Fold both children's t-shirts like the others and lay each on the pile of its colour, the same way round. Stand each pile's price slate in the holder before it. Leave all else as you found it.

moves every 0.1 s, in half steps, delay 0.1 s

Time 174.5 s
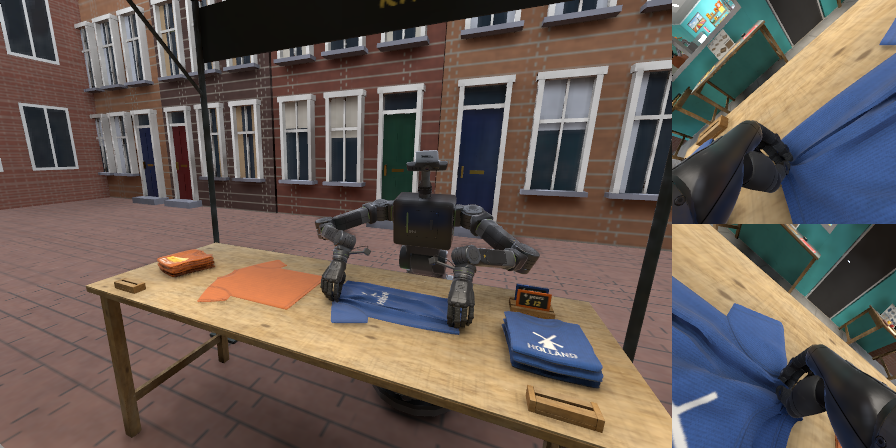C513 R501634517500600500458500409000t516545621i520559625m504558624r487554622l472556609e486590616 L595635474500600500542500591000t513453620i521443625m503443624r487447621l472445609e677599529

R502470512m501489495 L507470509t508468480
R504464515m501488495r500499500 L509462511500500498500r500501500
R504462515l501499500 L510460514m502512495r500501500l500501500
R506462517502500500500i500474489 L510462516t508467479i499524489
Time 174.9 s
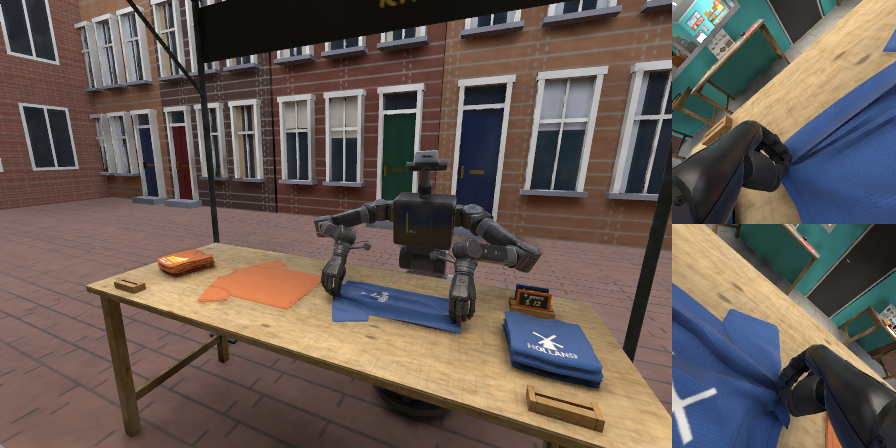C513 R501627520500600500458500409000t516546621i519560625m504558625r487553622l472555609e485588617 L597627476501600500542499591000t513453621i521443625m503443625r487448622l472446609e678596529

R505462519 L510464518m502512494
R509462521 L511462520
R511462526t505535478i498474488r500499500 L513460524
R512460530m500488494l500499500 L515460526
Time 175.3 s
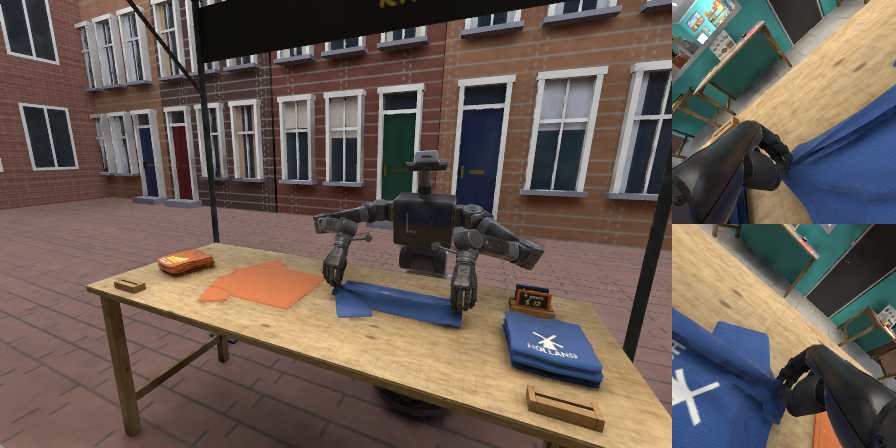C513 R503621524500600501458501409000t517545622i522559626m505558625r487553622l473555609e484584619 L599621480501600500542499591000t513452621i521443625m504443625r487448622l472446609e681594529

R512460530 L514462530
R514460530m500487494 L514460532
R516462532 L516460532
R515462534 L518460533
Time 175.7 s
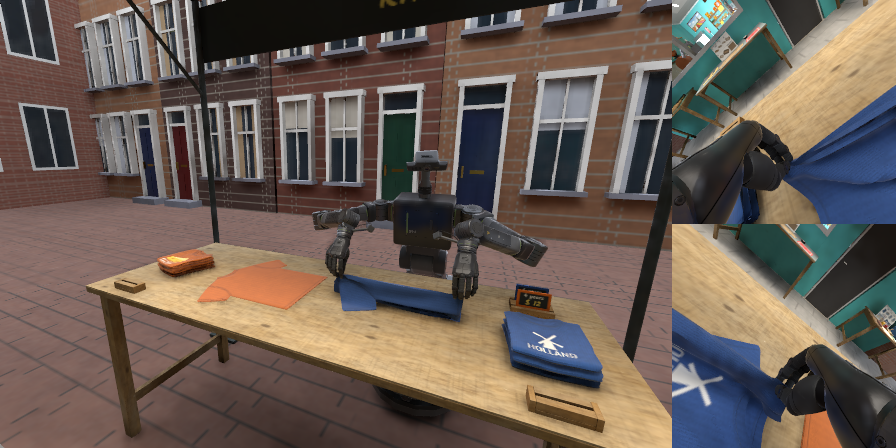C513 R506612531500600501458500409000t517545622i523559626m503558625r487552622l473554609e482581622 L602612487501600500542500591000t513452621i521443625m504443625r487448622l472446609e684591529

R515462534 L517464535
R513464534 L518464533e514478500
R515464534 L516464532
R515466534 L516464532
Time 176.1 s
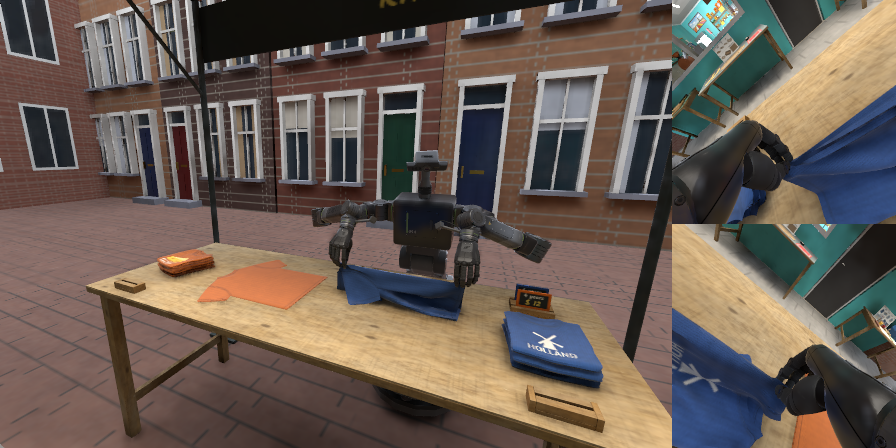C513 R509605538500600501458500409000t517545622i523559626m503558625r487552622l473554609e481578626 L605605493501600500542500591000t513452621i521443625m504443625r487448622l472446609e687587529

R516466532 L516466532
R516468532 L516468532
R514470532 L516470532
R514472530 L516472531
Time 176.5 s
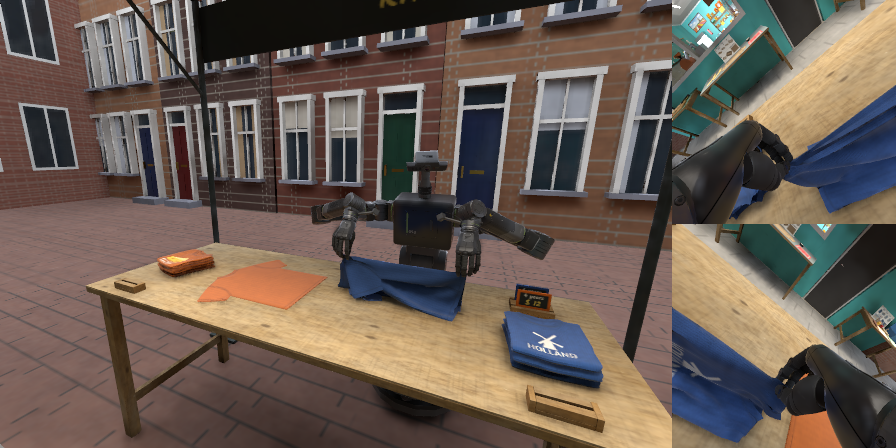C513 R512599544500600501458500409000t517545622i523559626m503558625r487552622l473554609e480576628 L608599500501600500542500591000t513452621i521443625m504443625r487448622l472446609e689585530

R514472530 L516474531
R514476528 L512476528
R512478528 L513478526
R511482524 L511480524
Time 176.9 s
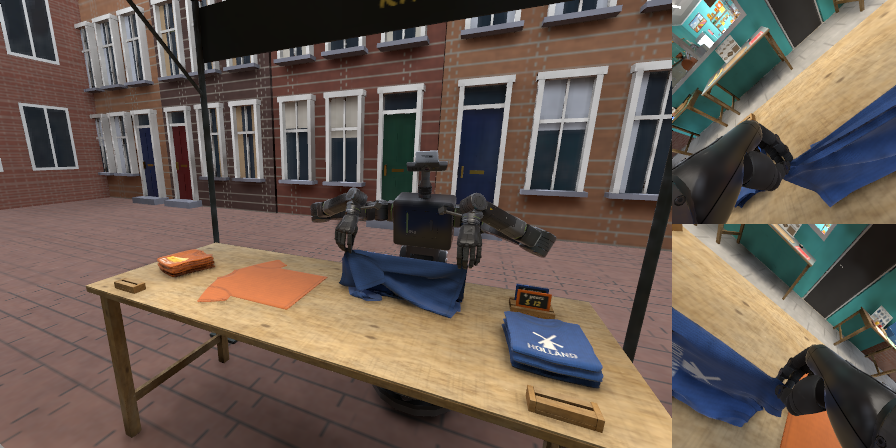C513 R514594549500600501458501409000t517545622i523559626m503558625r487552622l473554609e479574630 L611594505501600500542499591000t513452621i521443625m504443625r487448622l472446609e691583530

R509482521 L511482522
R506488515 L508488515
hold
hold
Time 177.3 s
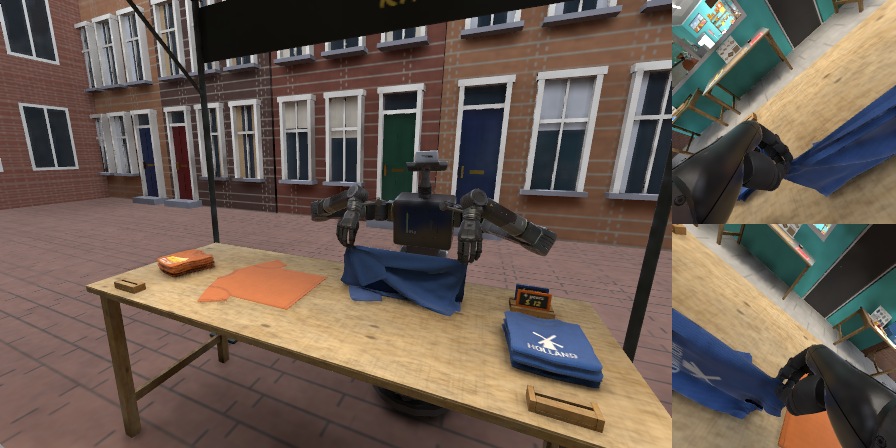C513 R515593552500600501458501409000t517545622i523559626m503558625r487552622l473554609e479573631 L612593507501600500542499591000t513452621i521443625m504443625r487448622l472446609e692582530

hold
L500498502
hold
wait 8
R498502498 L500502498
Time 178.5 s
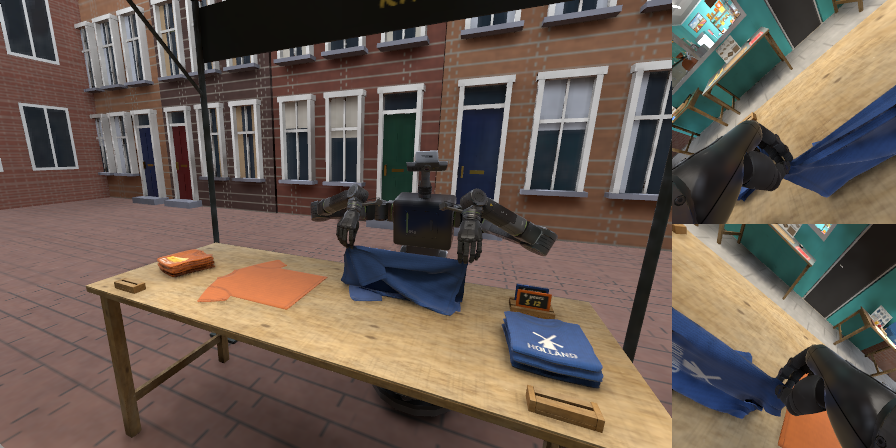C513 R515593552500600501458501409000t517545622i523559626m503558625r487552622l473554609e479573631 L612593507501600501542499591000t513452621i521443625m504443625r487448622l472446609e691582530

R497508494 L497508494
R495514489 L495514489
R496514487 L496516487
R494514487498500500500 L494516487500500502500
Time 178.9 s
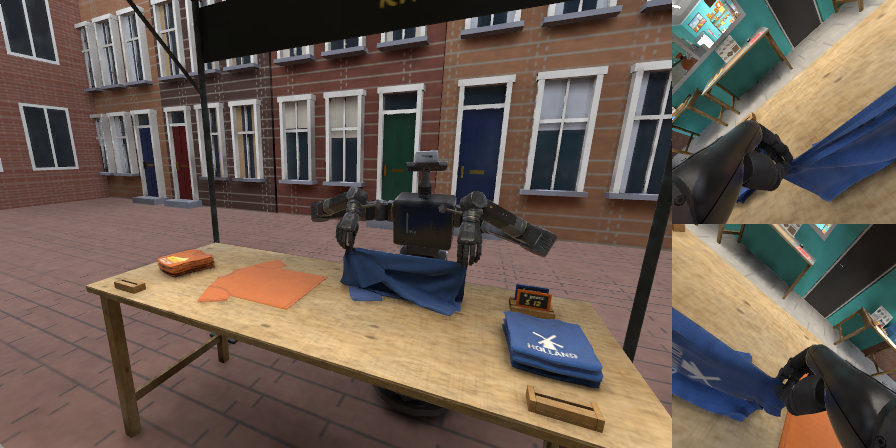C513 R514596549500600501458501409000t517545622i523559626m503558625r487552622l473554609e479574631 L611596505501600501542499591000t513452621i521443625m504443625r487448622l472446609e691583530

R494516487 L494516487
R492518485 L494518485
R492520483 L492520483
R490520482 L492522483
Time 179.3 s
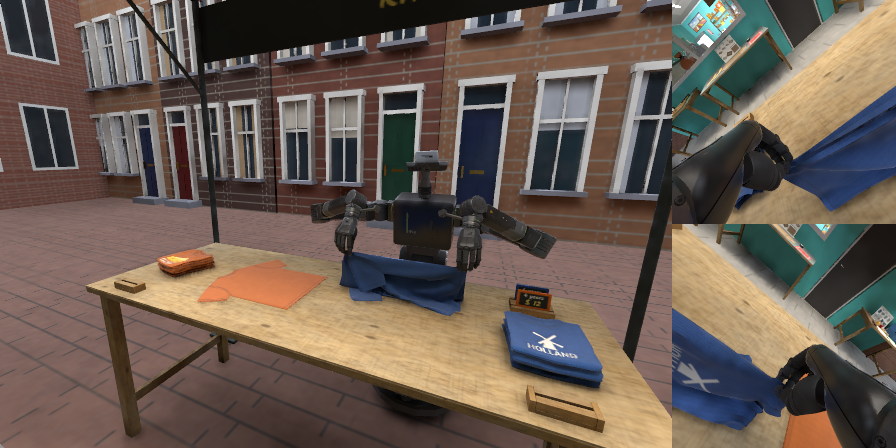C513 R513600546500600500458500409000t517545622i523559626m503558625r487552622l473554609e479576630 L609600502500600501542499591000t513452621i521443625m504443625r487448622l472446609e691585530

R491522481 L491522481
R491522481 L491522481
R491524481 L491522481
R491524481 L491524481
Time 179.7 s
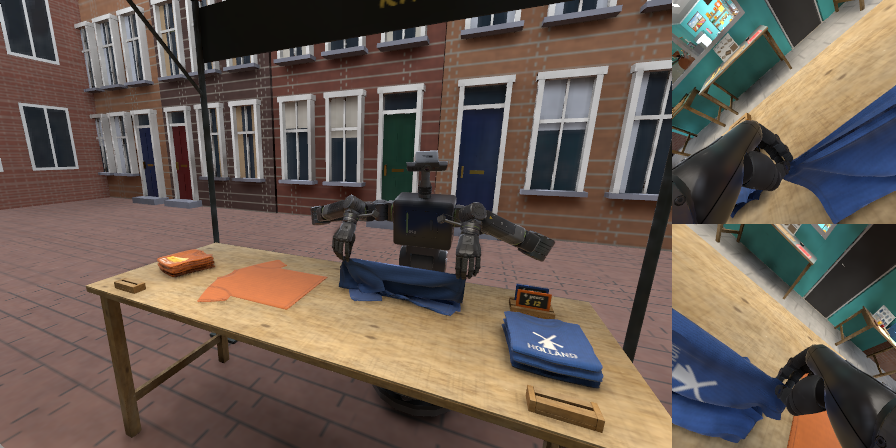C513 R511605541500600500458500409000t517545622i523559626m503558625r487552622l473554609e480578628 L607605497500600501542499591000t513452621i521443625m504443625r487448622l472446609e689588530

R491524479 L491524479
R491524479 L491526477
R489524478 L491526477
R489524478 L489524478
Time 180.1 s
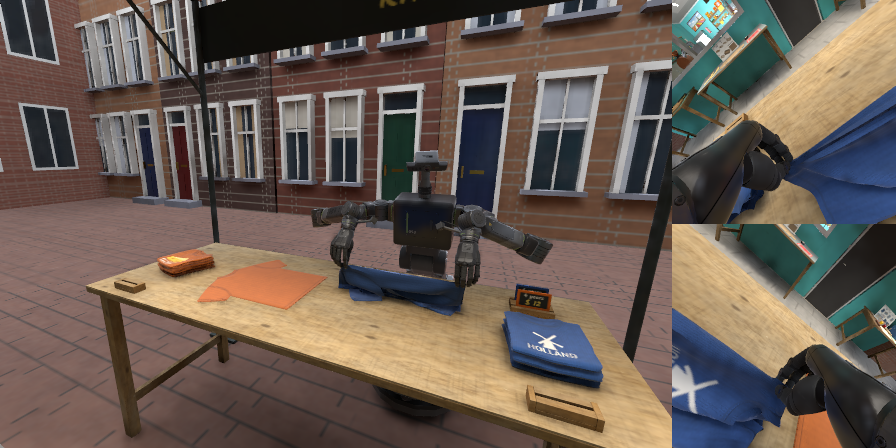C513 R508610537500600500459500409000t517545622i523559626m503558625r487552622l473554609e481580626 L605610492500600501542499591000t513452621i521443625m504443625r487448622l472446609e688590530

R489526476 L489524478
R489526476 L489526476e490506499
R489526476 L491526477
R489524478 L489524476
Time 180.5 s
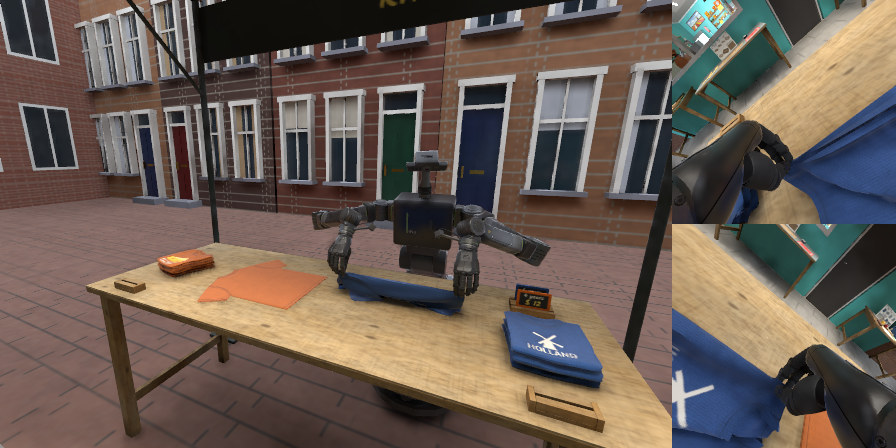C513 R506616531500600500459500409000t517545622i523559626m503558625r487552622l473554609e482583624 L603616487500600501542499591000t513452621i521443625m504443625r487448622l472446609e686592530

R489524478 L489524476
R489522476 L489522476
R489524476 L491522479
R489522478 L491524479
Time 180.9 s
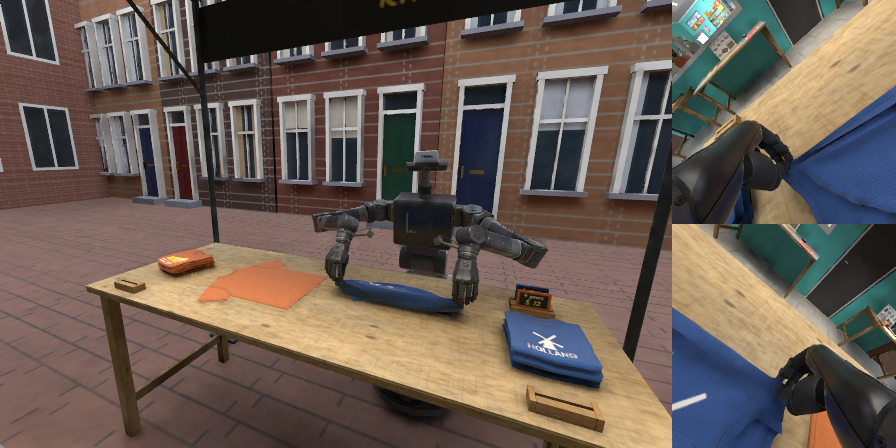C513 R504621526500600500459500409000t517545622i523559626m503558625r487552622l473554609e483585621 L600621482500600501542499591000t513452621i521443625m504443625r487448622l472446609e683594529

R489522478 L489522478
R489518478 L489520478
R491518479 L489518478
R489516478 L491518479
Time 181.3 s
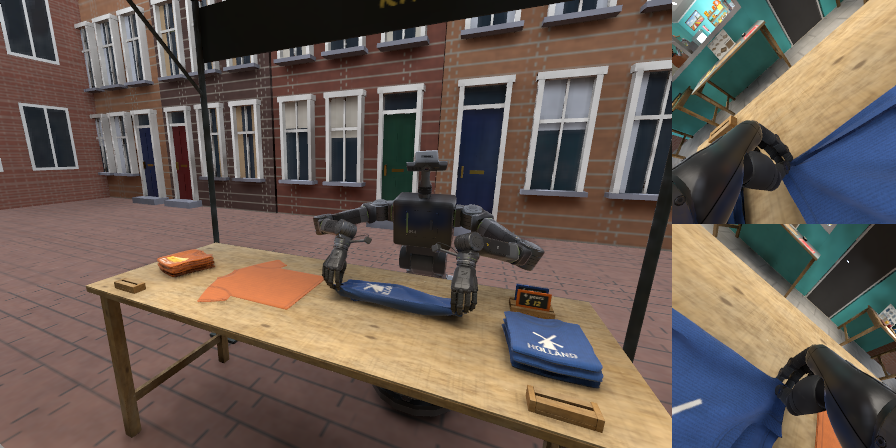C513 R501626521500600500458500409000t517545622i523559626m503558625r487552622l473554609e485587618 L597627477500600501542499591000t513453621i521443625m504443625r487448622l472446609e680596529

R491516481 L493516479
R491514481 L493514481
R492514483 L492512483
R492512483 L492512483
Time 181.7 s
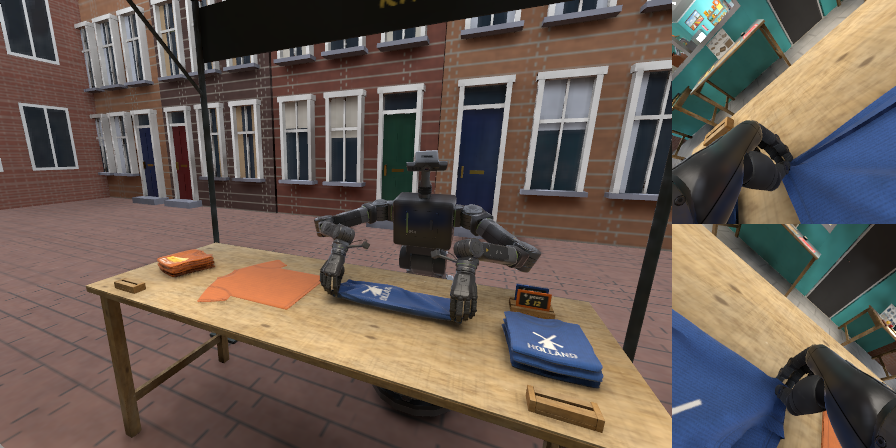C513 R499629517500600500458500409000t517545622i523559626m503558625r487552622l473554609e486588615 L596629473500600501542499591000t513453621i521443625m504443625r487448622l472446609e676597529

R492510485 L492510483
R492508487 L492508485
R494506487 L494506487
R497502492
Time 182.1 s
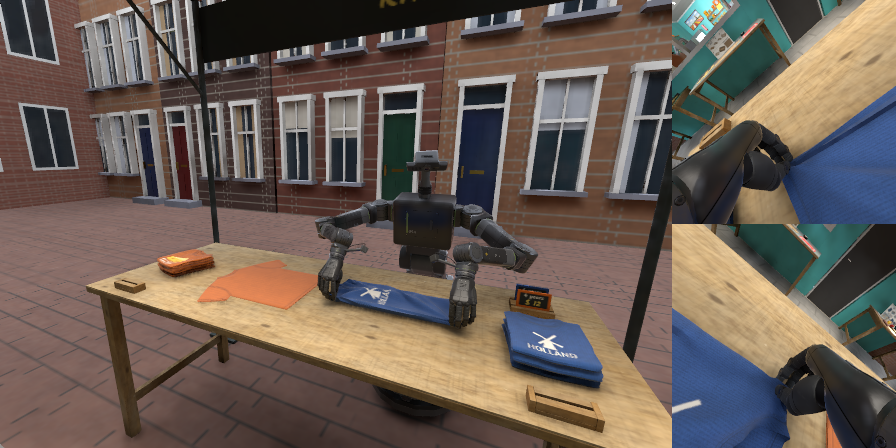C513 R498632513500600500458500409000t517545622i523559626m503558625r487552622l473554609e488589613 L594632469500600501542499591000t513453621i521443625m504443625r487448622l472446609e674598528

hold
L502498502
hold
hold
hold
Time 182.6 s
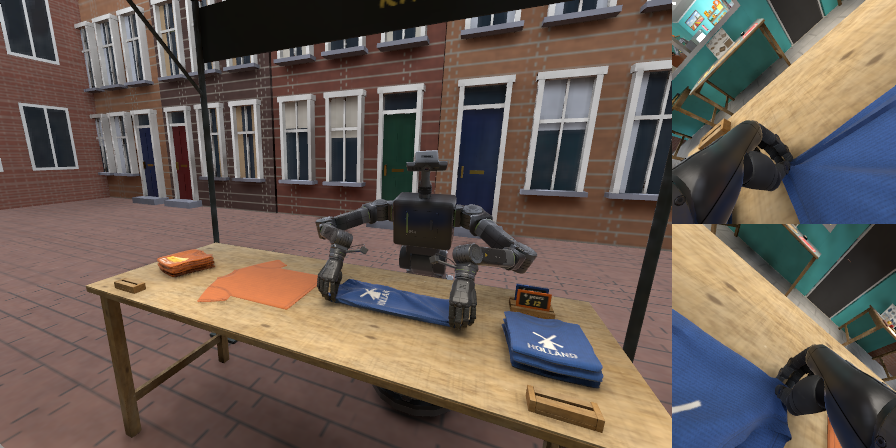C513 R498632513500600500458500409000t517545622i523559626m503558625r487552622l473554609e488589612 L594632469500600501542500591000t513453621i521443625m504443625r487448622l472446609e673598528

R500498500 L500496498
R498498498t503526486i497479491m502491496r500501500l500502500 L499496494498500500500t506476487i498518492m500509496r500498500l500498500
R497498495t500504498i498493497m501499499r500507500l500507500 L497496492t503498498i499505497m500501498r500493500l500493500
R497496494t498492502i499498499m501500500 L497498494t502510503i500500499m500499500
R497496492t499483502i500505499m500507500r500511500l500507500 L499496494t503519503i501493500m501493500r500491500l500490500
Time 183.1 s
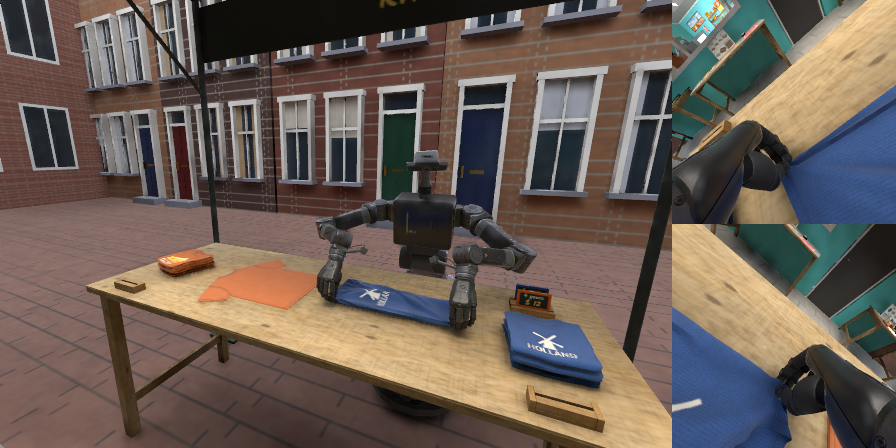C513 R497632512500600500458500409000t516544622i521559626m504559625r487556622l473558609e488589611 L594632468500600500542500591000t512454621i520442625m504441625r487444621l472442609e672597528

R497496492t499487503i500501500m500502500r500503500l500503500 L499496494t503515503i501497500m500497500r500497500l500496500
R497496494t499486501i500507500m500506500r500506500l500507500 L497494494t501513501i500492501m500493500r500493500l500493500
R499494494t500496500i500503500m500502500r500502500l500504500 L495494493t500503500i500498500m500498500r500497500l500497500
R497488494t500494500i500508500m500507500r500508500l500509500 L495488493t499506500i500493500m500493500r500492500l500492500
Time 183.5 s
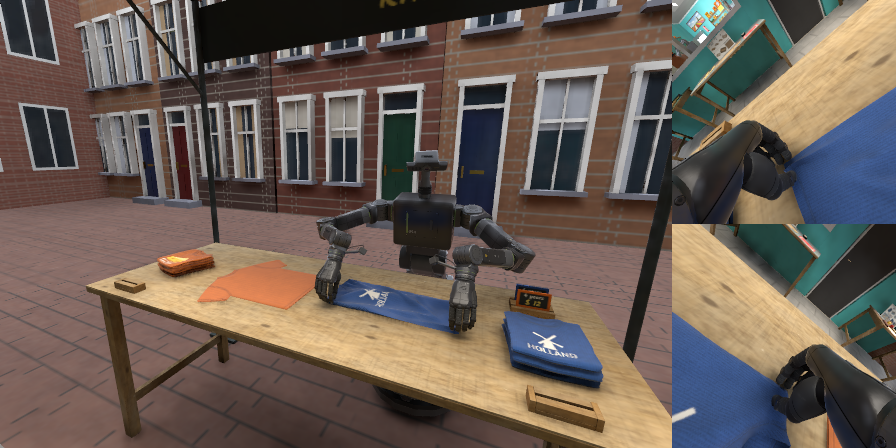C513 R496632510500600500458500409022t515527625i521564625m504564625r487564622l473566609e489589610 L593632466500600500542500591022t515472624i521435625m504435625r487436621l472433609e671597528

R497484494t500501500i500502500m500502500r500503500l500503500 L497484494t500501500i500498500m500498500r500497500l500497500
R499474496t500495500i500506500m500507500r500507500l500507500 L499474494t500507500i500493500m500493500r500492500l500493500
R500466498t500499500i500501500m500502500r500502500l500502500 L500466498t500502500i500498500m500498500r500497500l500498500e493478493
R501446504t500493500i500507500m500507500r500507500l500507500 L499446508t500507500i500493500m500493500r500493500l501493500
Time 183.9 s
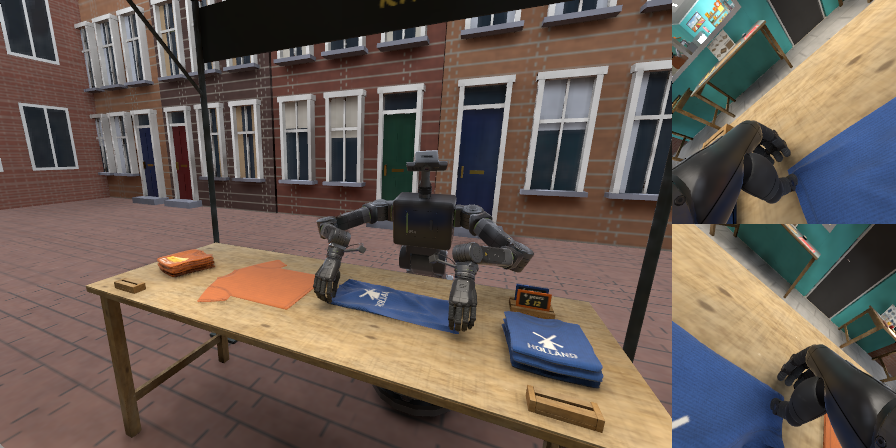C513 R496627509500600500458500409031t515524625i521570625m504570625r487571622l473572609e490587609 L592627464500600500542500591032t515477624i521430625m504429625r487429622l472427609e669594527

R506432513t500498500i500502500m500501500r500501500l500501500 L500430516t500502500i500498500m500498500r500498500l501498500
R509426521t500493500i500507500m500506500r500506500l500506500 L501426524t500507500i500493500m500493500r500493500l500493500
R513432526t500490500i500510500m500510500r500510499l500510500 L502432531t500509500i500491500m500491500r500491500l500493500
R514438530 L503438537t500509500
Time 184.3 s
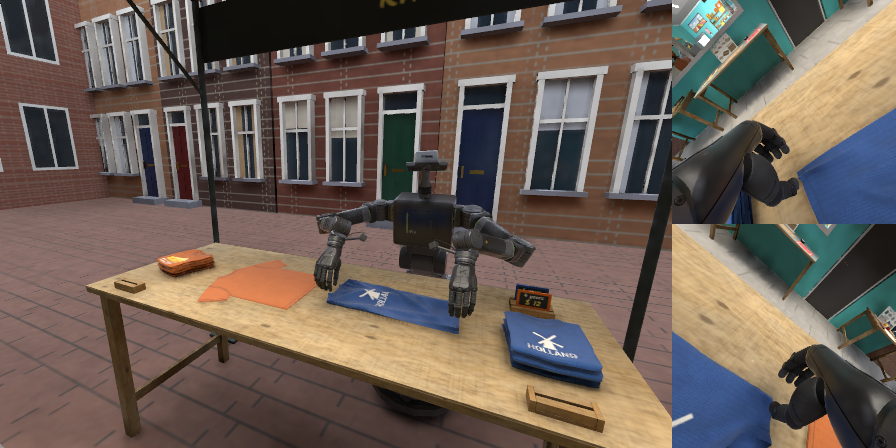C513 R497615511500600500458500409040t515519625i521575625m504574625r487575622l472577610e488581610 L592615467500600500542500591042t515481624i521425625m504424625r487424622l472422609e670589526

R517446535 L504444543l500495500
R520448543500502500500 L507448549
R523450552 L510452556
R526454558 L513454562
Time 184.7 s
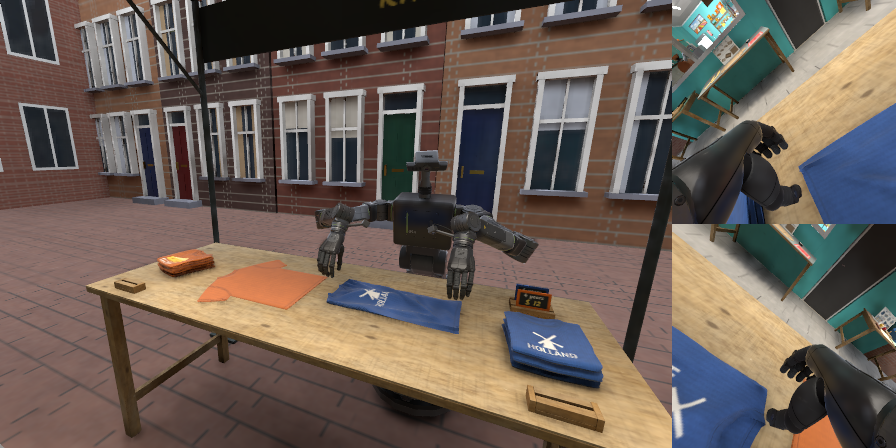C513 R501603520500600500458499409056t515512625i521582625m504583625r487583621l472585609e485577615 L593603478500600499542501591056t515489624i521418625m504418625r487417622l472415609e673585525

R530460563 L517460569e520482501
R533464569 L518466575e524484503
R533470569 L520472575
R524480548 L513482552
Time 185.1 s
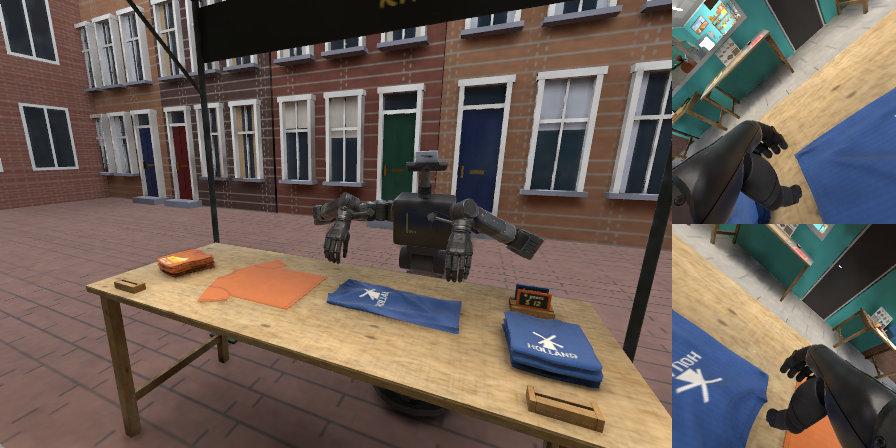C513 R506597532500600499458499409056t515512625i521582625m504583625r487583621l472585609e482574622 L596597490500600499542501591056t515489624i521418625m504418625r487417622l472415609e677583526

hold
L500500502
R500500498
hold
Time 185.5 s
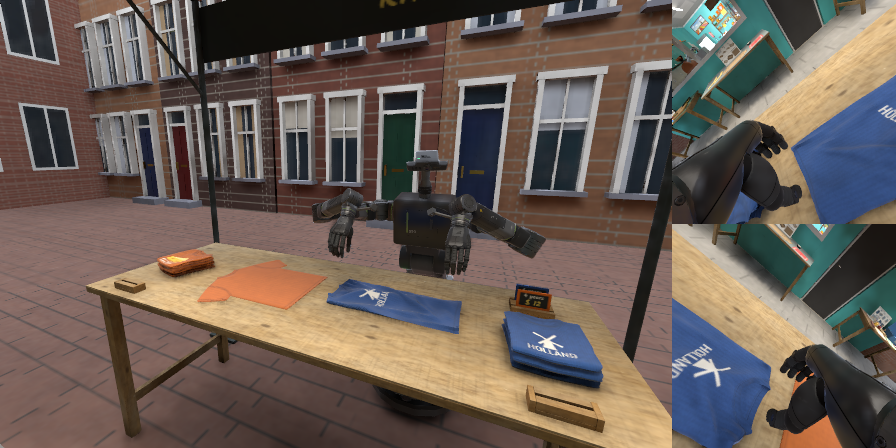C513 R508596536500600500458500409056t515512625i521582625m504583625r487583621l472585609e481574623 L597596495500600500542500591056t515489624i521418625m504418625r487417622l472415609e678583526

B502496502
B506485506
B511471512
B516458518
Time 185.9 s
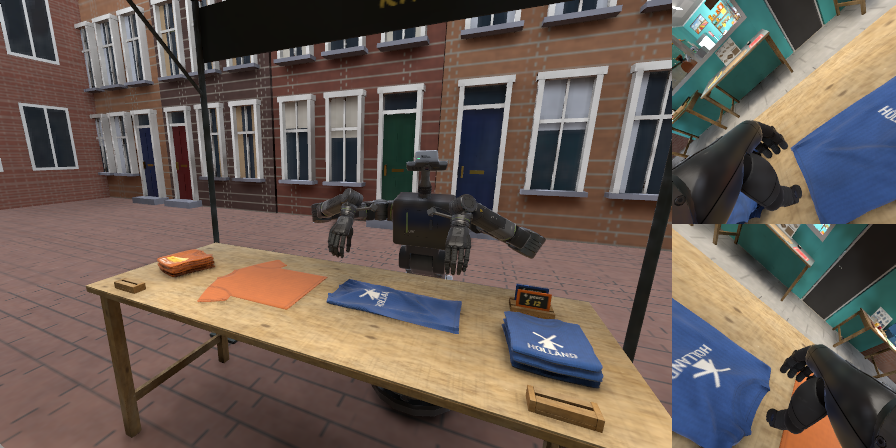C513 R507595535499600500459500409056t515511625i521582625m504583625r487583621l472585609e476574621 L596596495499600500541500591056t515489624i521418625m504418625r487417622l472415609e673583528

B520450521
B520448521
B518453519
B514463516
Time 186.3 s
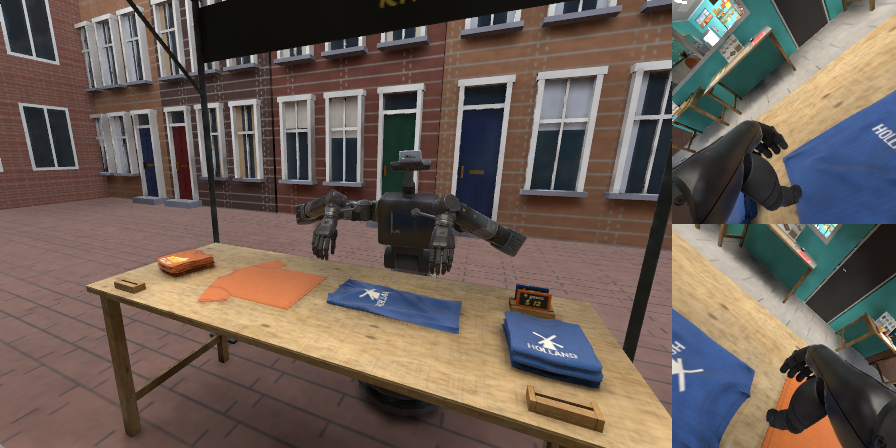C513 R487596529500600500465500406056t515512625i521582625m504583625r487583621l472585609e455574614 L579596495501600500535500594056t515489624i521418625m504418625r487417622l472415609e658583532

B509477510
hold
hold
hold
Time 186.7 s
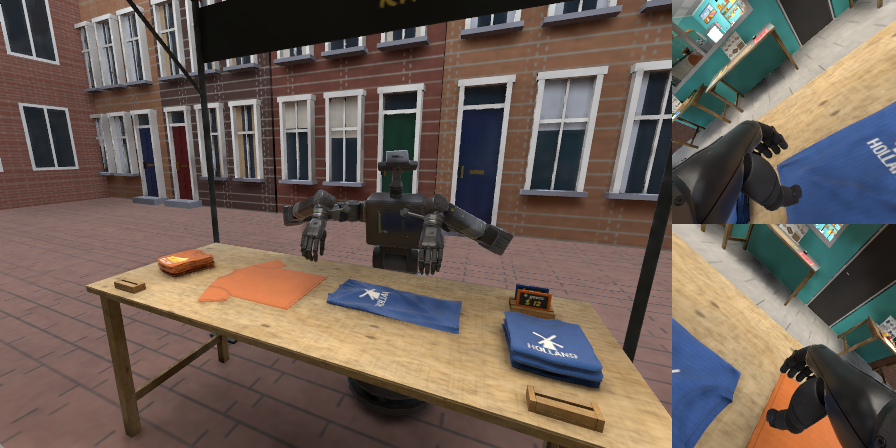C513 R483596527500600500467500406056t515512625i521582625m504583625r487583621l472585609e449573611 L576596495500600500533500594056t515489624i521418625m504418625r487417622l472415609e654583534

hold
hold
hold
hold
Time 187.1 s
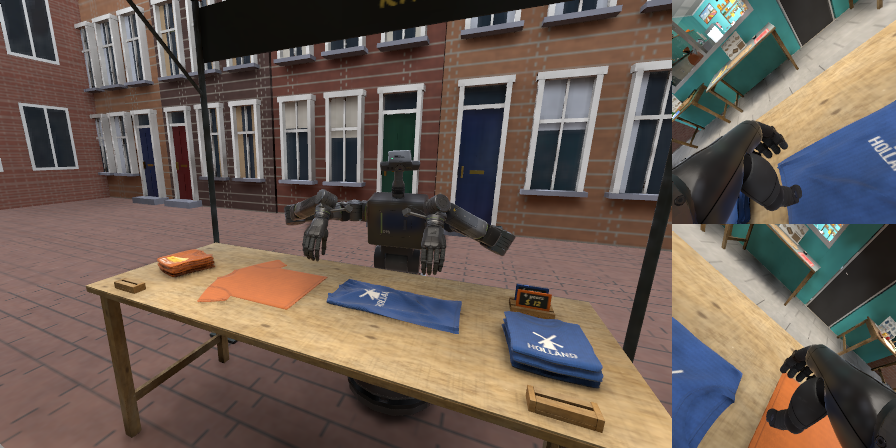C513 R484596527500600500466500406056t515512625i521582625m504583625r487583621l472585609e449574612 L576596495500600500533500594056t515489624i521418625m504418625r487417622l472415609e654583534

hold
hold
hold
R508500499500500498500
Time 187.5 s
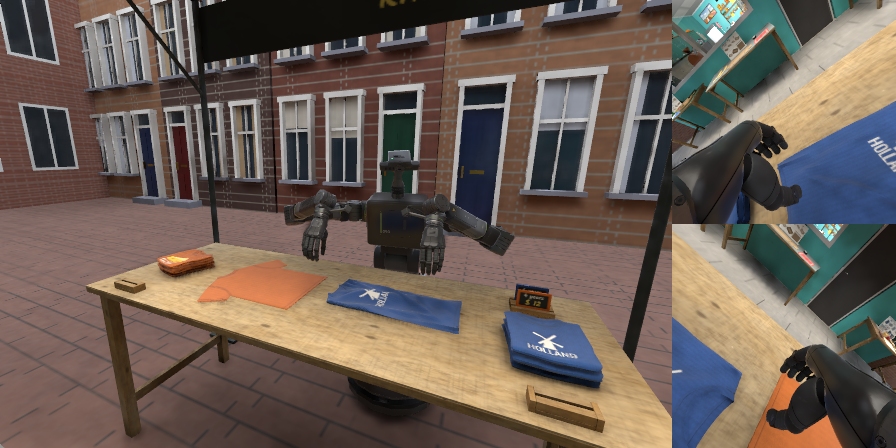C513 R484596527500600500466500406056t515511625i521582625m504583625r487583621l472585609e449574612 L576596495500600500533500594056t515489624i521418625m504418625r487417622l472415609e654583534

R518502499501498492500
R529502496500496488500e503496494
R539502495500494484500e503490494
R551502495501494480500e503490494
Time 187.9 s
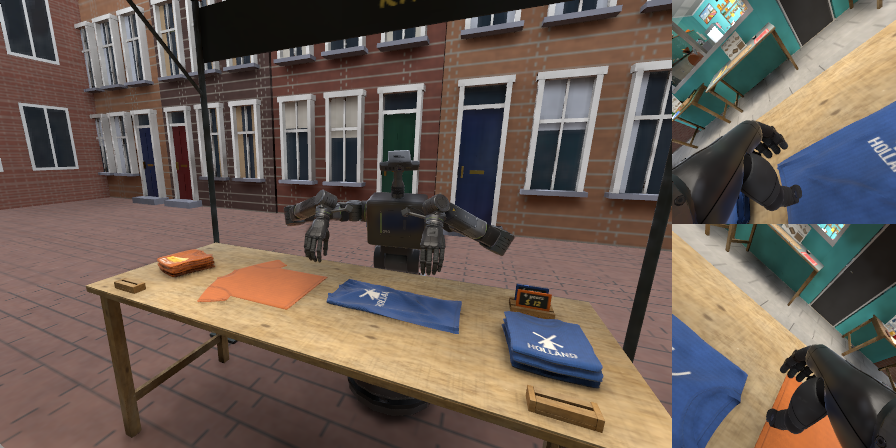C513 R488596526506600500468502405056t515512625i521582625m504583625r487583621l472585609e450573611 L576596495500600500533500594056t515489624i521418625m504418625r487417622l472415609e654583534

R561504496501494476500e506492489
R571504496502494470500e508490487
R581502497505494464500e508488487
R589498500506494460500e508486487
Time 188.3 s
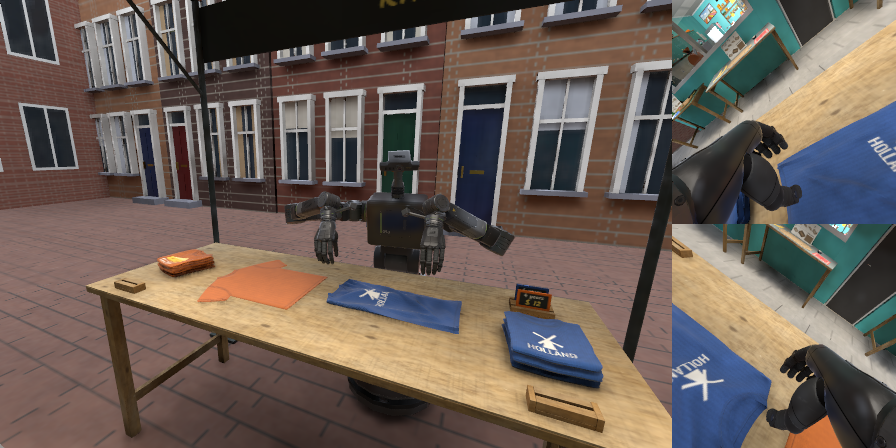C513 R504597525527596503474511404056t515511625i521582625m504583625r487583621l472585609e451570608 L576595495500600500533500594056t515489624i521418625m504418625r487417622l472415609e654582534

R594496503508496457500e511488481
R596490503511498453500e510484483
R602482506513502447500e513480482
R602476506518506444500e515480480
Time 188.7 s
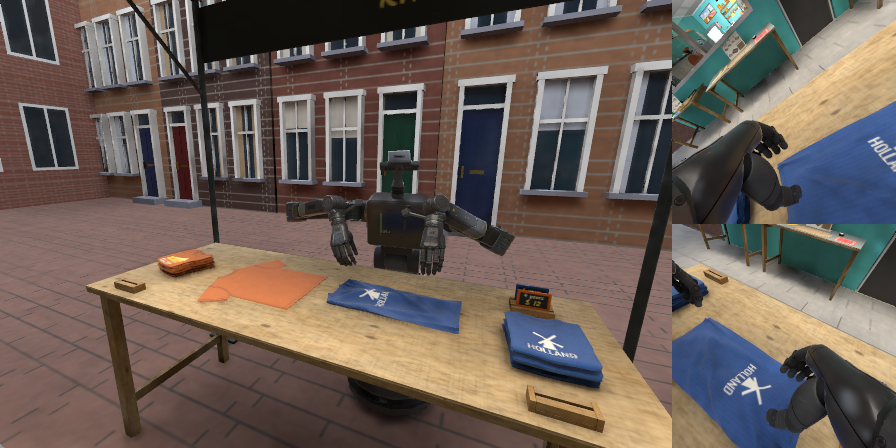C513 R522596526553584510481523405056t515511625i521582625m504583625r487583621l472585609e453567605 L576596495500600500533500594056t515489624i521418625m504418625r487417622l472415609e654583534

R602470506522510441500e517478478
R598462504527514439500e517474480
R593456499529518435500e519470480
R582452489533524434500e521472479
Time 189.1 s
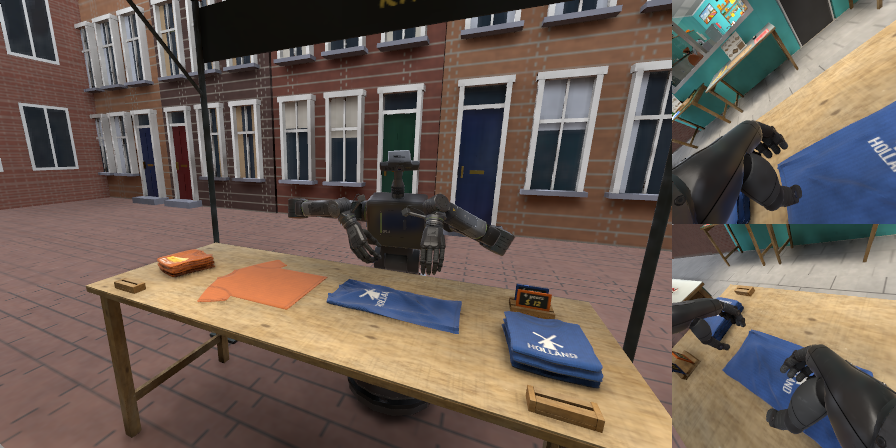C513 R544589527583554516488545412056t515511625i521582625m504583625r487583621l472585609e457562601 L576596495500600500533500594056t515489624i521418625m504418625r487417622l472415609e654583534

R570446479537530435500e521472481
R557448470541536435500e521470483
R543448455546542434500e523468483
R524452443548548434500e525466483
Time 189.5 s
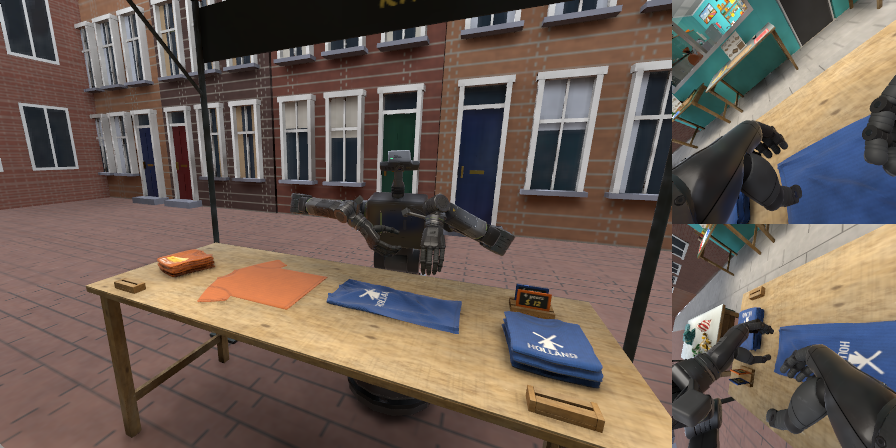C513 R560575519600501500499574433056t515511625i521582625m504583625r487583621l472585609e461555597 L576596495500600500533500594056t515489624i521418625m504418625r487417622l472415609e654583534

R503456434547552438500e524466485
R484462425549558438500e522468487
R469466421547560438500e524468489 Le500500500
R452470423545562438500
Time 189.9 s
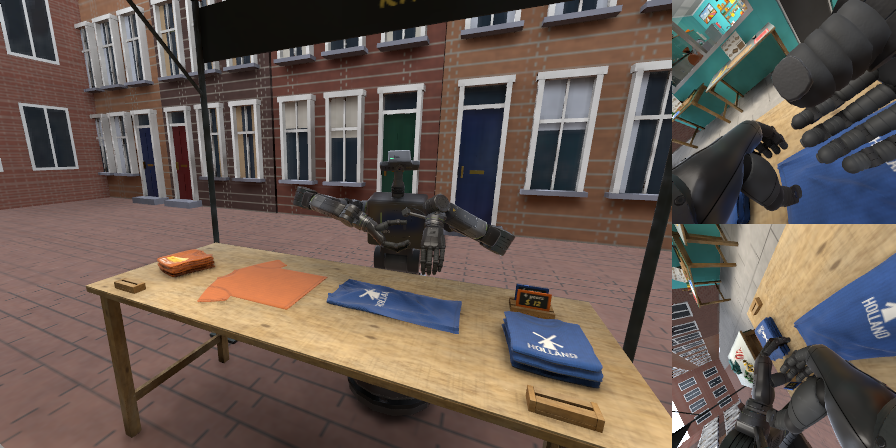C513 R558567505587469462512589456056t515511625i521582625m504583625r487583621l472585609e466548595 L576596495500600500533500594056t515489624i521418625m504418625r487417622l472415609e654582534

R439472429543562437500
R432472438541558439500e515480496
R429472448539556437500e512482498
R427474458539554435500e510484499
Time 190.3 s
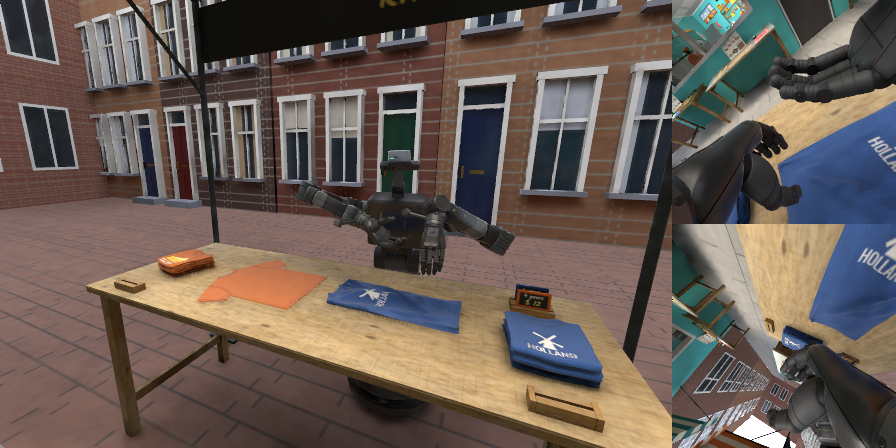C513 R545561489546457422537589473056t515511625i521582625m504583625r487583621l472585609e469543594 L577596495500600500533500594056t515489624i521418625m504418625r487417622l472415609e654583534

R433472470537550435500e506488501
R442478482535544436500e502494502
R451480491535540436500e502496500
R458488498537538435500e500498502
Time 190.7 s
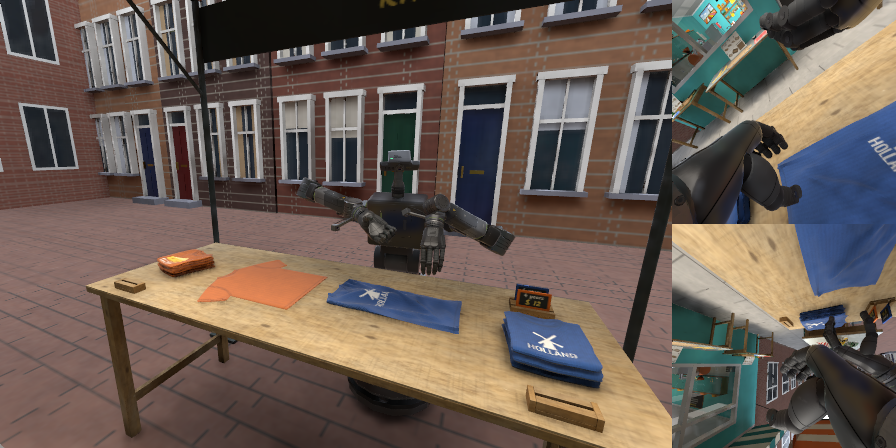C513 R528557481493474404570568477056t515511625i521582625m504583625r487583621l472585609e470541595 L577596495500600500533500594056t515489624i521418625m504418625r487417622l472415609e654583534

R467490505539534437500e500498502
R474498515539530439500e495502503
R483502520541528439500e498504500
R489508523543526441500e498506498
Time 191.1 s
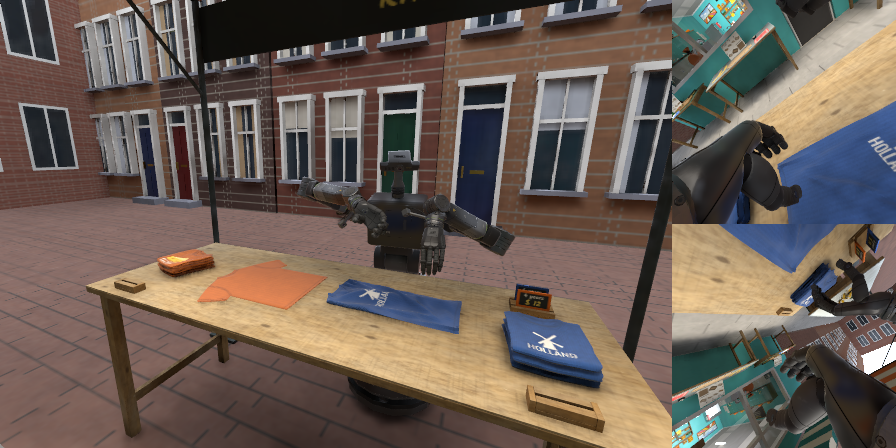C513 R521558483468511406588539474056t515511625i521582625m504583625r487583621l472585609e469541595 L576596495500600500533500594056t515489624i521418625m504418625r487417622l472415609e654582534

R496516526546524442500e501510492
R504520529550524444500e502522484
R510534528558522448500e508538471
R511544524559518454500e513548465
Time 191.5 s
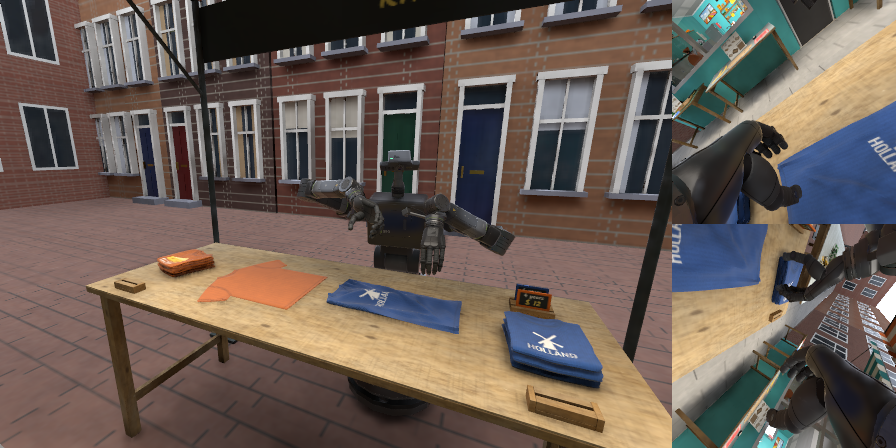C513 R522565489466556424594513468056t515511625i521582625m504583625r487583621l472585609e469545593 L576596495500600500533500594056t515489624i521418625m504418625r487417622l472415609e654582534

R509552519556512463500e518550460
R506556517553508471500e519554462
R504560517548504476500e521558463
R501562518545502480500e523564465
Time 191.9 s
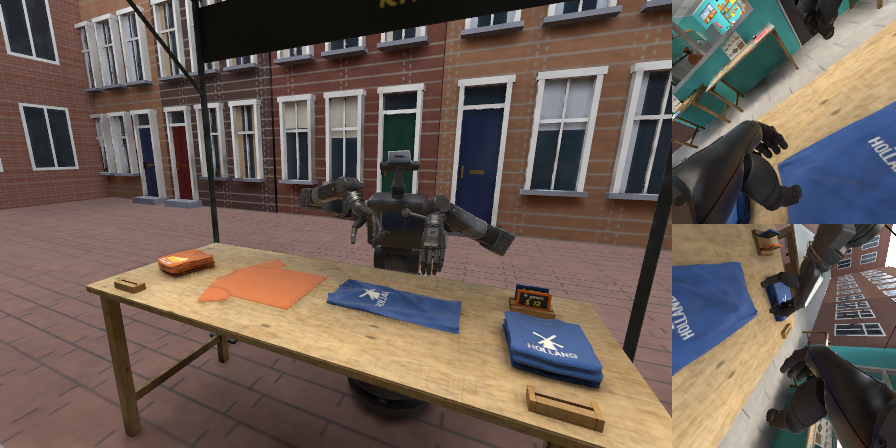C513 R523576493477584450594505465056t515511625i521582625m504583625r487583621l472585609e473556585 L576596495500600500533500594056t515489624i521418625m504418625r487417622l472415609e654583534

R501562520543500482500e522562471
R501560520539500483500e524556471
R501554520534498485500e521552479
R501546520530498486500e521544483
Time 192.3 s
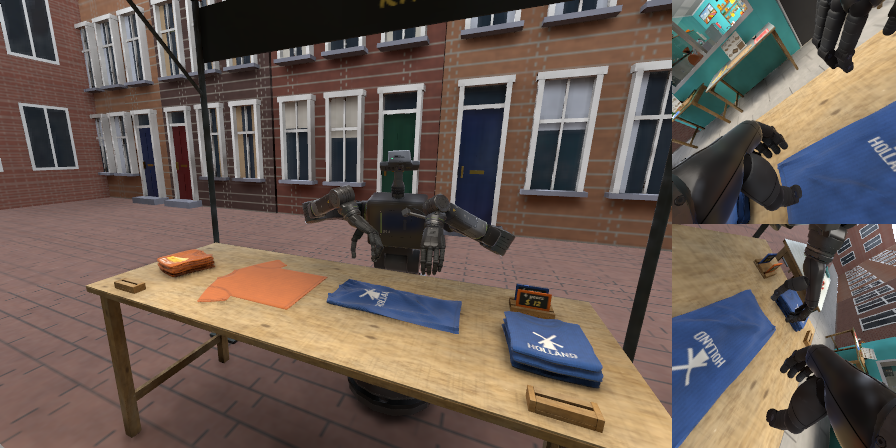C513 R524591498490597480594503467056t515511625i521582625m504583625r487583621l472585609e477568580 L576596495500600500533500594056t515489624i521418625m504418625r487417622l472415609e654582534

R501540520526498487500e518538486
R503534519522496489500e516532488
R502526516517496492500e516526488
R500520514513498494500
